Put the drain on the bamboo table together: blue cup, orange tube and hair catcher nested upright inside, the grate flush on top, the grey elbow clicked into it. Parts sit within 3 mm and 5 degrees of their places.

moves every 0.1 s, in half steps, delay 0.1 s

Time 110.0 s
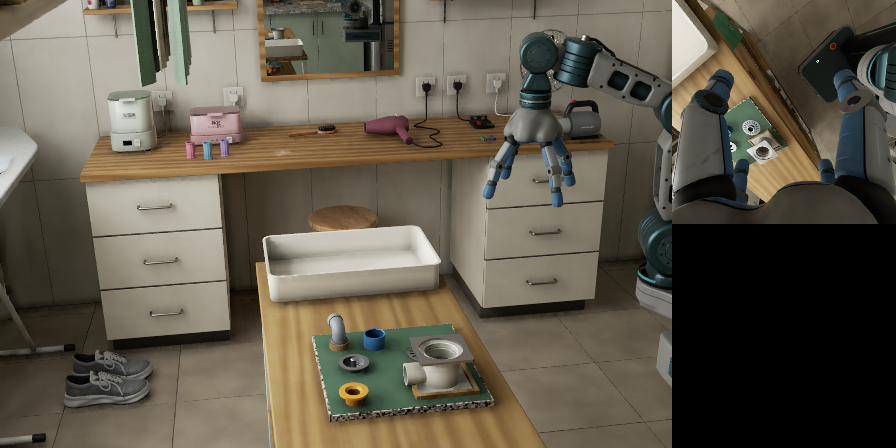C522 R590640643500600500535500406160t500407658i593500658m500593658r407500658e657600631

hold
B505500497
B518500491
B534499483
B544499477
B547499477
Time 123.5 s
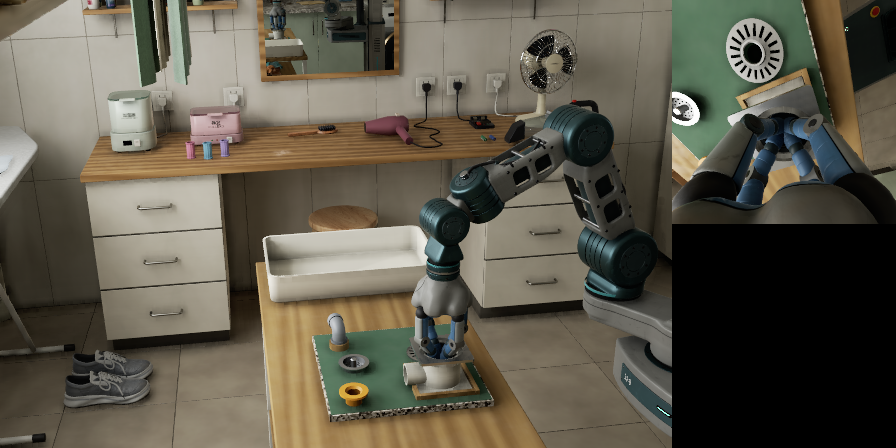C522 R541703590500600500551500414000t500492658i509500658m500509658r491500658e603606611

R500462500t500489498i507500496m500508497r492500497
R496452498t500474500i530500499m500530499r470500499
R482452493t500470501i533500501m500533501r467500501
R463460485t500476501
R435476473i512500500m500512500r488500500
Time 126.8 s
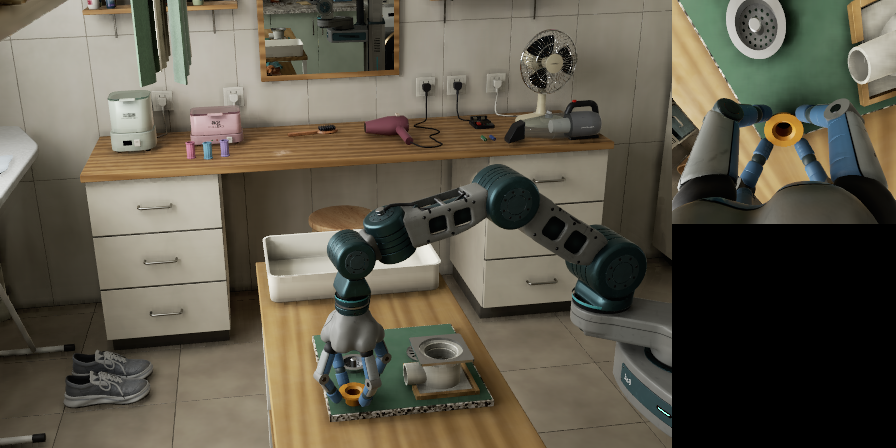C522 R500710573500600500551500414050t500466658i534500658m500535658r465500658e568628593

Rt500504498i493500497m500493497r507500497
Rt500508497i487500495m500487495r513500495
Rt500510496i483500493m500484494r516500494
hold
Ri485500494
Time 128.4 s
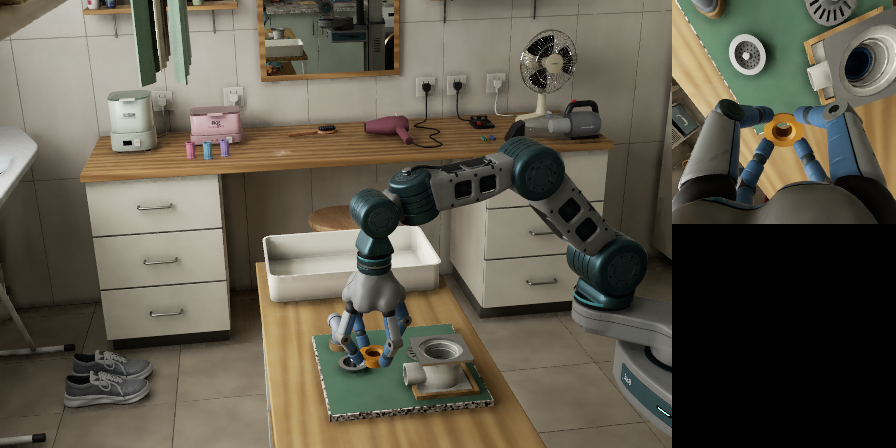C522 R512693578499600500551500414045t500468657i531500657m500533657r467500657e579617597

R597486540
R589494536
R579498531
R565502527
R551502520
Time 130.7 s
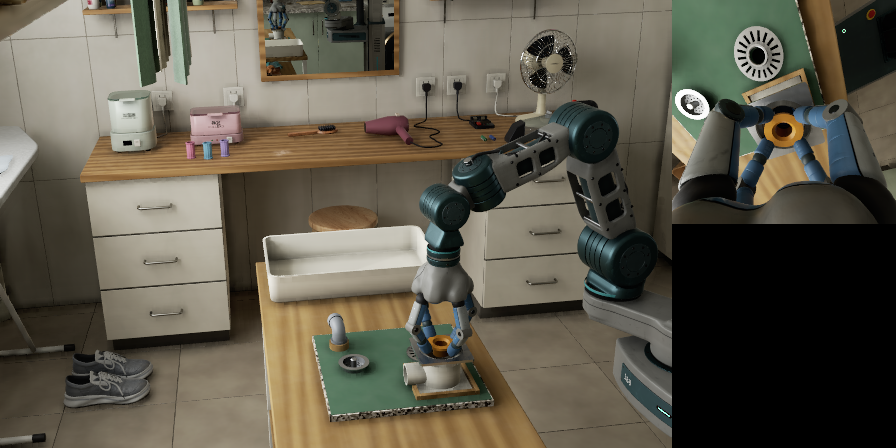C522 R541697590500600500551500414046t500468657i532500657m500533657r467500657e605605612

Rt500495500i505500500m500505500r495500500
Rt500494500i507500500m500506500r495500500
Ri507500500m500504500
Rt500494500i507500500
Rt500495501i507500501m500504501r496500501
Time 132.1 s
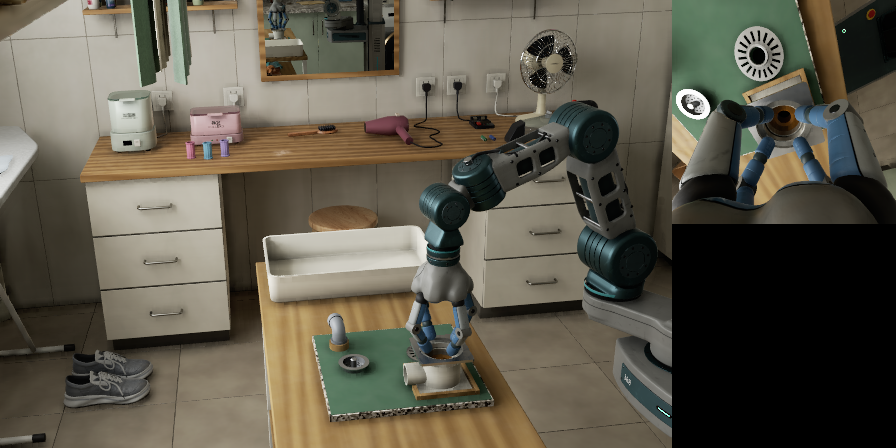C522 R541695590500600500551500414041t500470658i531500658m500530658r470500657e605605612

R451470516500492500500t500503499i496500499m500495499r503500499
R425484525500490500500t500507497i490500496m500489496r510500496
R405504532500486500500t500503499i498500499m500498499r502500499
R397520534500484500500t500506499i493500498m500493498r507500498
R401530534500484500500t500507497i490500496m500490496r509500496
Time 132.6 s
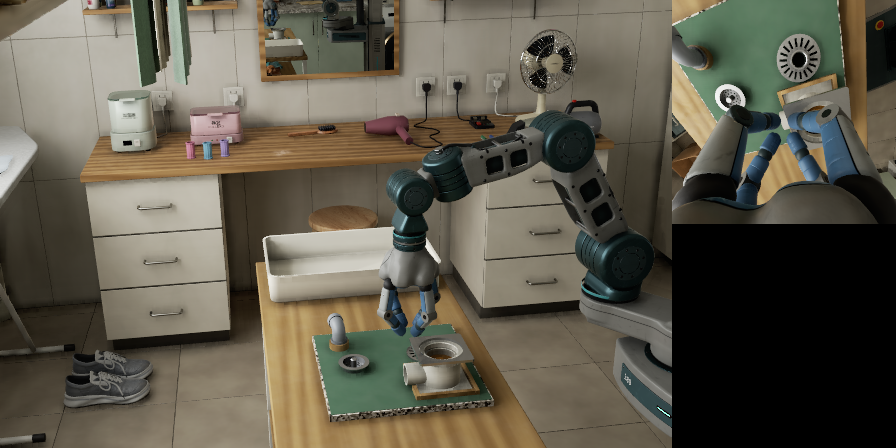C522 R524691596500600500558499419019t500481656i520500656m500519656r480500656e595608611

R409534530500486502500t500499501i500500502m500501502r500500502
R423534525502488502500t500499501i502500501m500502501r498500501
R439532520502492502500t500502499i498500499m500497498r502500499
R455526514500494502500t500499500i500500501m500499500r499500500
R472518509t500502499i495500498m500495498r504500498
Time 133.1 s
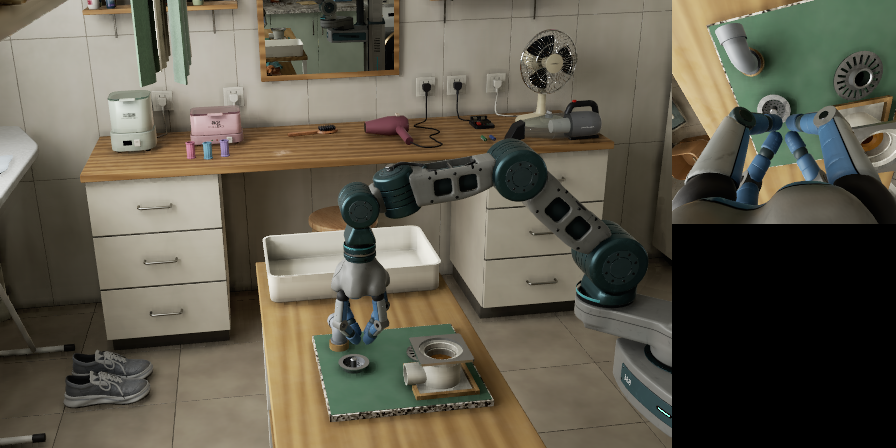C522 R504699602501600500567499425010t500485655i516500655m500514654r484500655e575621609

R486510505t500504498i492500496m500492496r508500496
Rt500506497i490500495m500491495r510500496
Rt500504498i494500497m500494497r506500497
R500500500t500494504i507500505m500509505r493500505
hold
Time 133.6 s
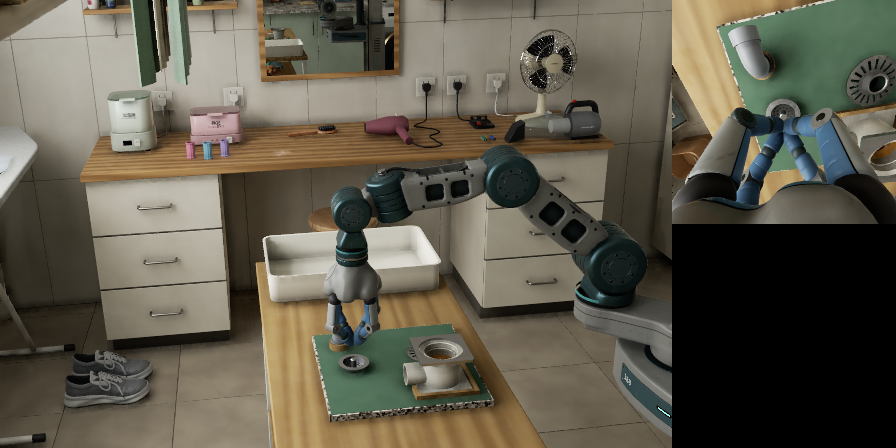C522 R501701604500600500567499426004t500487654i512500653m500511653r488500653e572624609

hold
Ri503500501m500503501r497500501
Rt500499500
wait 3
R500508500
R500516500
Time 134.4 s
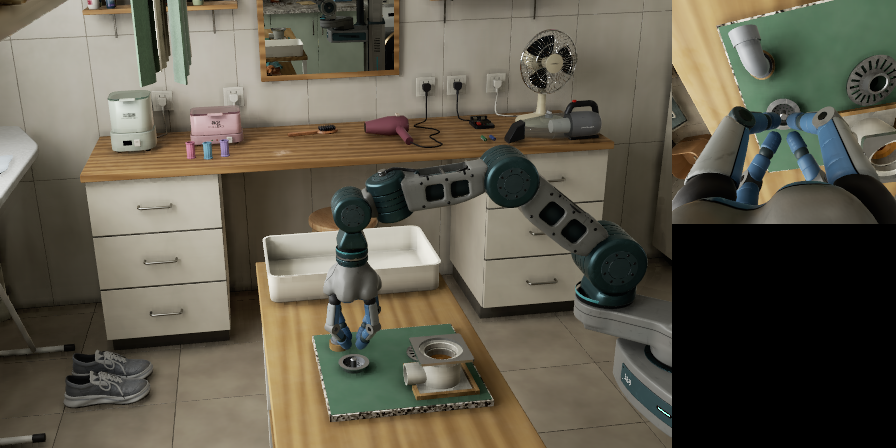C522 R501701603500600500567500426019t500481658i519500658m500519657r481500657e572624609

R500530500
R500538500
R500536500
R500526500t500505500i495500500m500495500r504500500
R500518500
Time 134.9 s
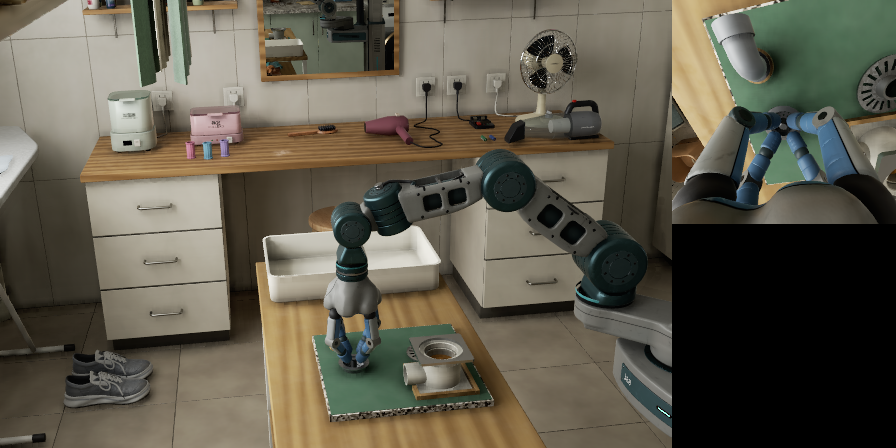C522 R501709604501600500567499426018t500481658i519500658m500519657r481500657e570626609

R500514500t500505500i495500500m500495500r505500500
Rt500506500i495500500m500495500r505500500
Rt500501500i495500500m500499500r499500500
Rt500503498i495500497m500494497r505500497
Rt500507495i490500493m500488493r512500493
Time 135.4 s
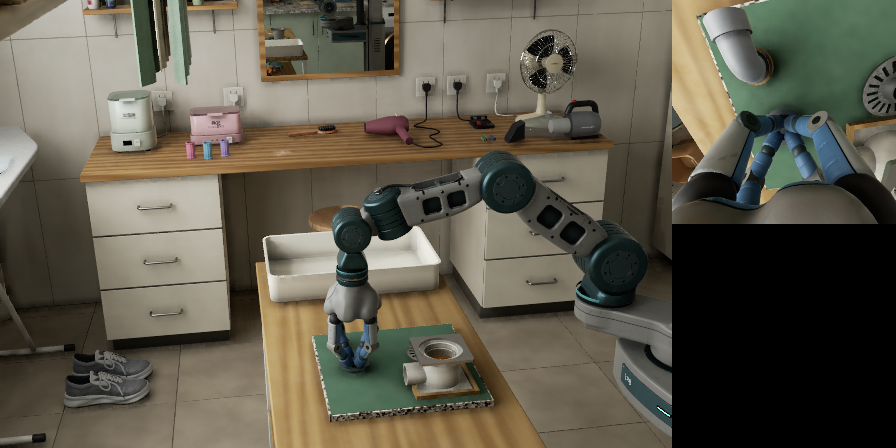C522 R501711604500600500567500426009t500486658i513500658m500514658r484500658e570626609

Rt500510494i486500491m500484491r516500491
Rt500507496i490500494m500489494r511500494
Rt500506497i491500495r510500495
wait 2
R500492500
R500480498
R504462498
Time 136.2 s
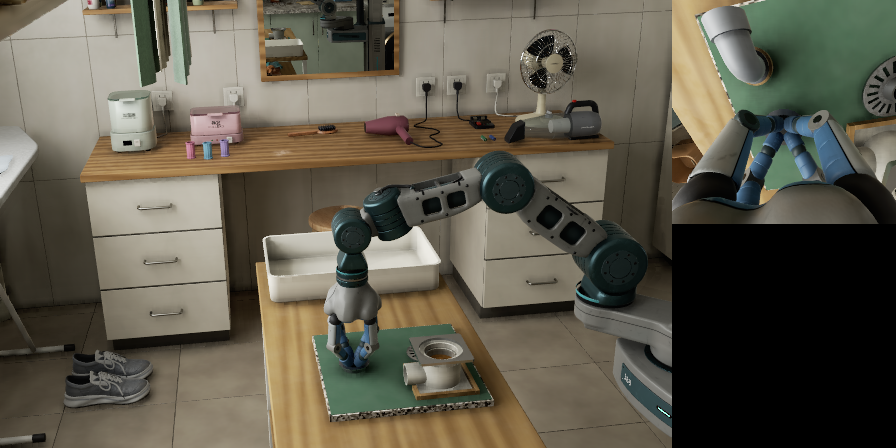C522 R501711604500600500567499426007t500487657i512500657m500513657r486500657e570626609

R510444496e520482503
R526432491e534470503
R547428486e550458504
R569440477500500500500
R585454471t500507496i489500494m500488493r512500494
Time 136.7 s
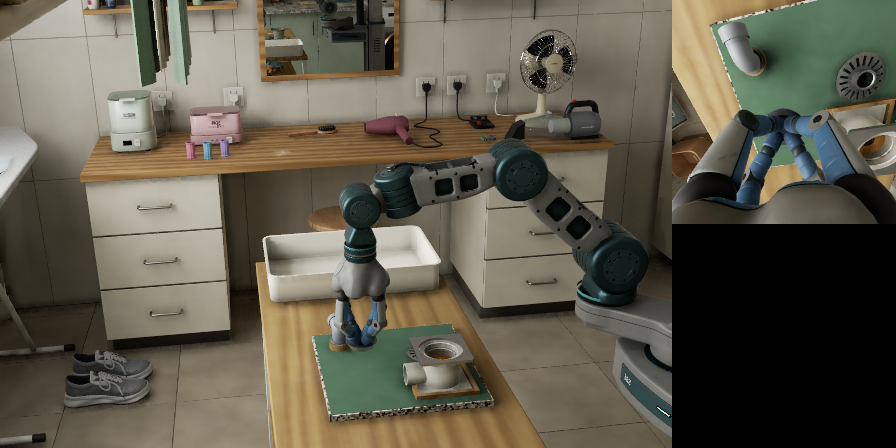C522 R506697602500600500567500426007t500487657i512500657m500513657r486500657e577620610

R593470468t500508496i488500493m500486492r513500493
R595484468t500509495i486500492m500485491r514500492
R589496472
R579502475i487500493
R565506479r514500493
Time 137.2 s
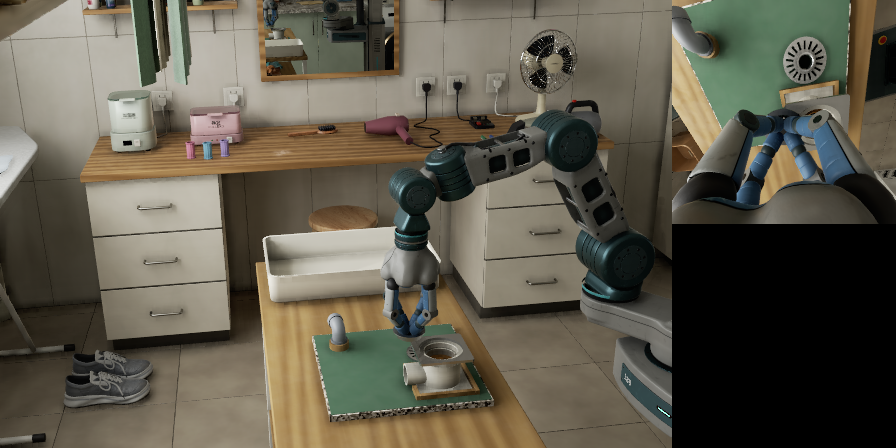C522 R529690594499600500567501426007t500487657i512500657m500513657r486500657e598607611

R551506482
R534504489
R520504493t500507497i489500494m499487493r512500494
Rt500506497i491500495m499489494r511500495
R502500498r510500495
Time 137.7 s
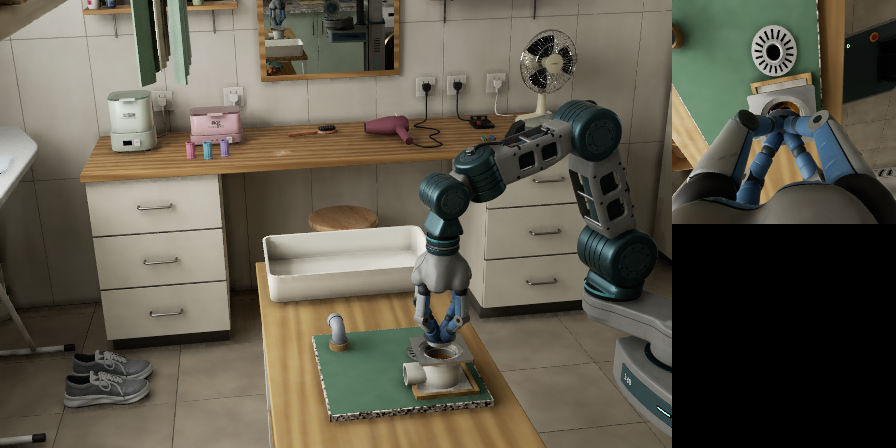C522 R541691590499600500567500426007t500487657i512500657m500513657r486500657e606604612

Rt500506497m499489495
Rm499489494
hold
hold
hold
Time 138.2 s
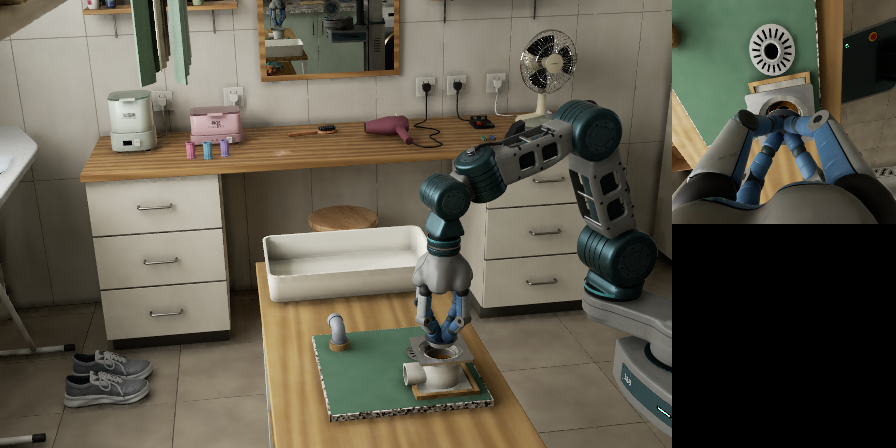C522 R541691590500600500567500426007t500487657i512500657m500513657r486500657e607604612

R500506502
R500514502
R502520502
R502522500
R500522500
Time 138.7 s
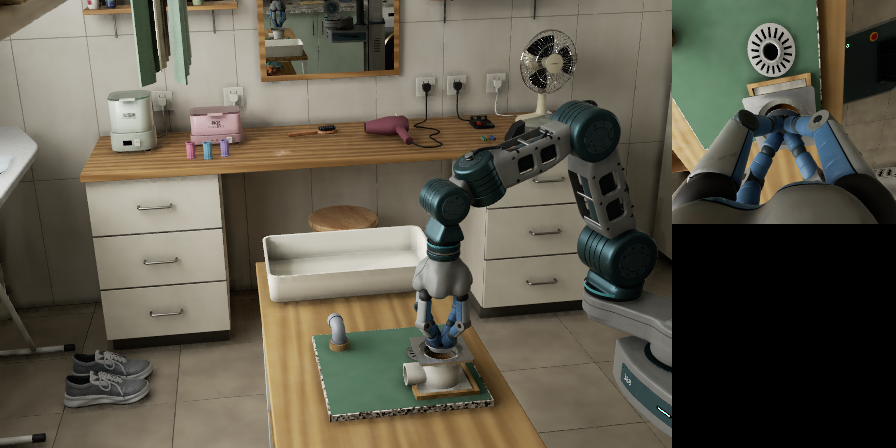C522 R541694590500600500567500426007t500487657i512500657m500513657r486500657e606604612

R500522500
R500522500
R500520500t500504498i493500497m499492496r508500496
R500516498t500502499i498500499m500497499r503500499
R500512500t500499500i501500500m500501500r499500500
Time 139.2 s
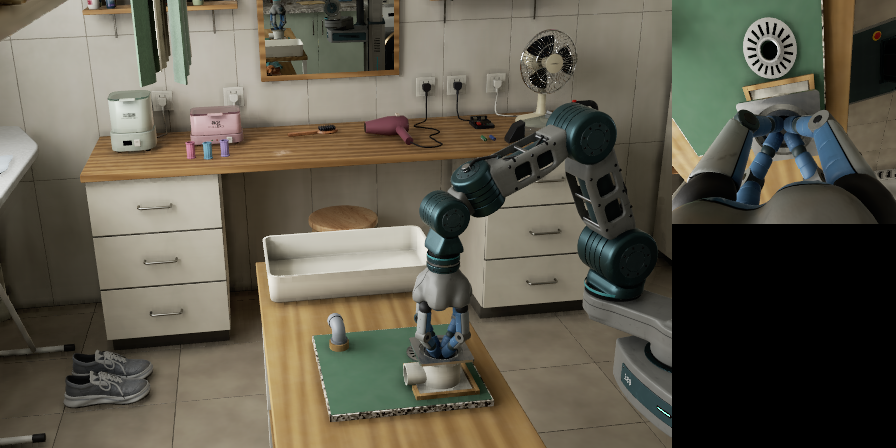C522 R541700590500600500567500426007t500487657i512500657m500513657r486500657e604605612

R500506500t500497500i503500500m500503500r497500500
Rt500496500i503500500m500503500r496500500
Rt500497500i503500500m500503500r497500500
hold
Rt500497501i503500501m500504501r496500501
Rt500496501i504500501
Rm500504501r496500501
Rt500496502i504500501m500505501r495500502
Ri504500502m500505502
Rt500496502i504500502r495500502
Rt500495502i504500502m500505502r495500502
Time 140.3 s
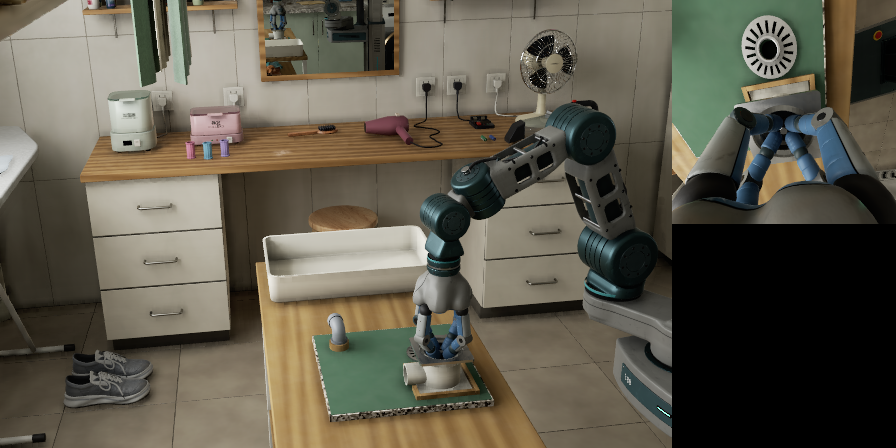C522 R541701590500600500567500426013t500484656i515500656m500516656r483500656e604605611

R500498500i505500502m500505502
R500490500r494500503
R500476502t500482502i519500502m500518502r481500502
R500460502t500481501i517500501m500517501r480500501
R500442500t500491500i509500500m500509500r492500500
R500424500500498500500t500501499i501500499m500501499r501500499
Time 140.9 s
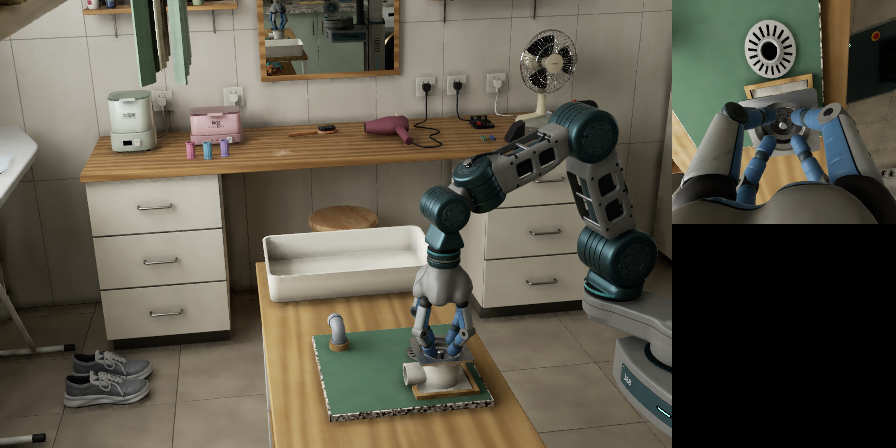C522 R541696590500600500567500426043t500468658i530500658m500530658r468500659e605605612

R498414506m500498499r505500499
R500410510
R497418514500498498500
R497432520m500499500
R495458530502498498500
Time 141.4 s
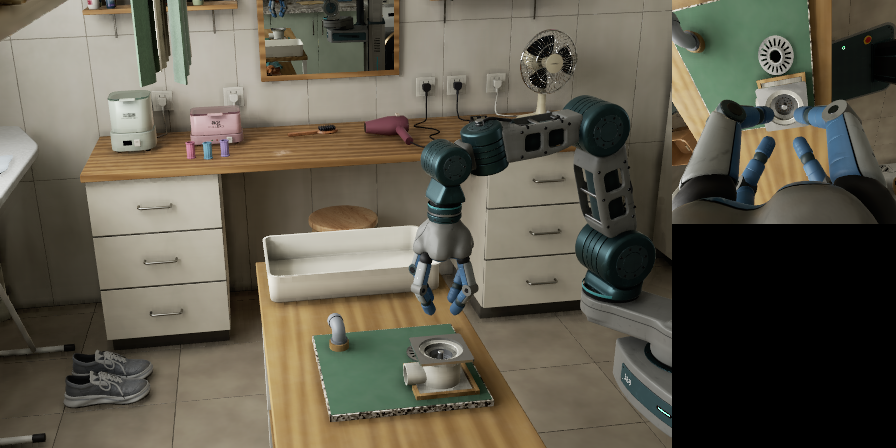C522 R541675592499600499568500427044t500469658i531500658m500531657r469500658e610602613

R495486538
R492520542500498500500
R492550548500498500500
R492574552500498500500e491510524
R492588550500498500500
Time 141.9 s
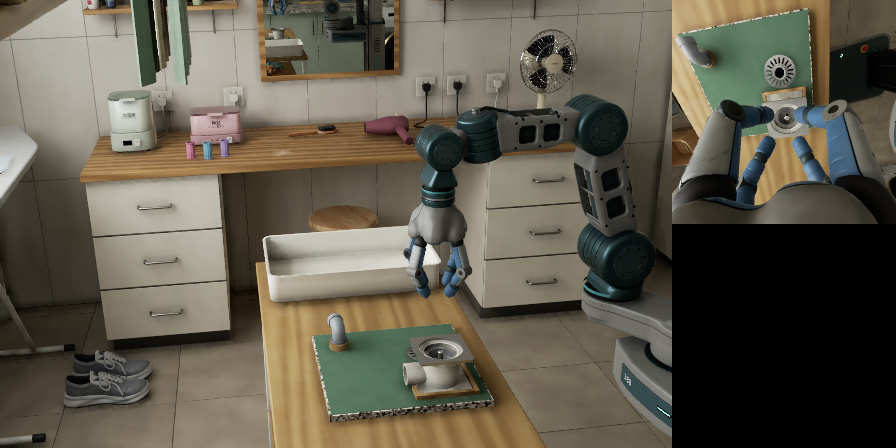C522 R540674602500600500570500428043t500469658i531500657m500531657r469500658e610603616

R494590546500498500500
R495586538500498502500
R495574530500498502500
R497558524
R497542516
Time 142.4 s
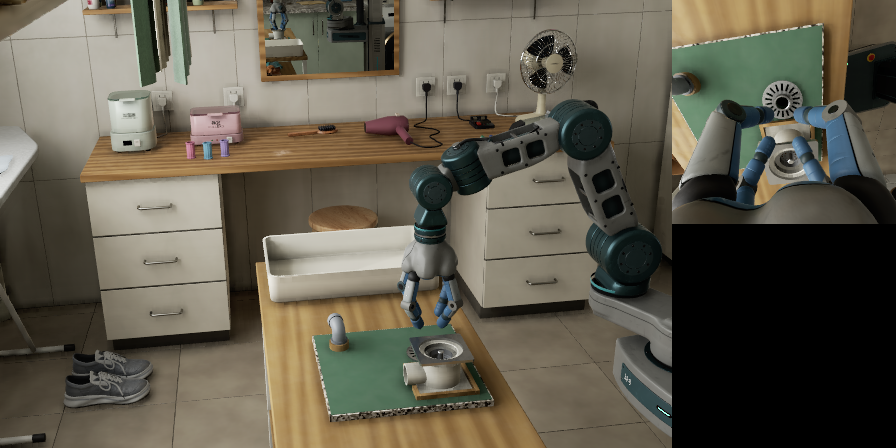C522 R538696613501600500571499429043t500469658i531500657m500531657r469500658e605606620

R500528510
R500516506
hold
hold
hold
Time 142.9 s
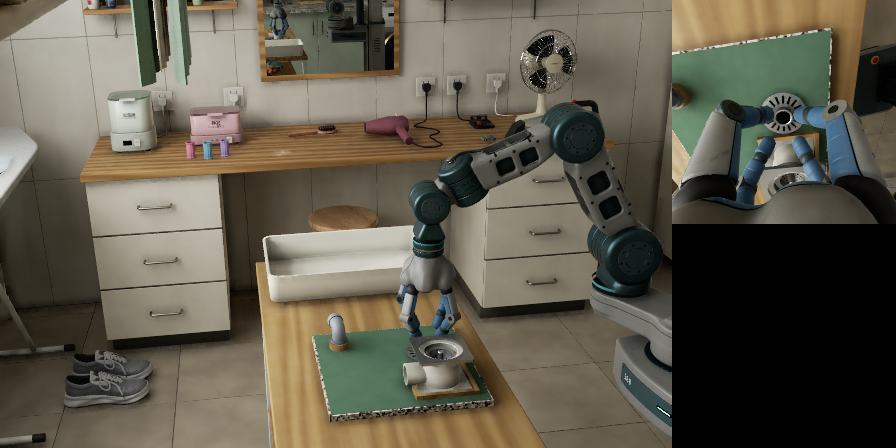C522 R537703615500600500571500430043t500469658i531500657m500531657r469500658e603607621

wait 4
R500506500500498500500
R500516500
R500528500
R500534500
R500532500
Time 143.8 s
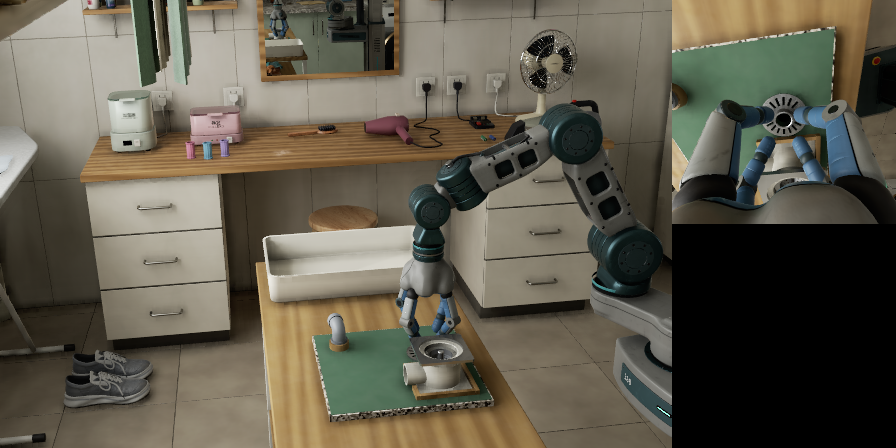C522 R537706615500600500572500430043t500469658i531500657m500531657r469500658e601608621

R500524500t500505500i495500500m500496500r506500500
R500520496m500496501
R500516496t500505500i495500500m500496500r506500500
R500512494t500505500i495500500m500496500r506500500
Rt500505500i495500500m500501500r501500500
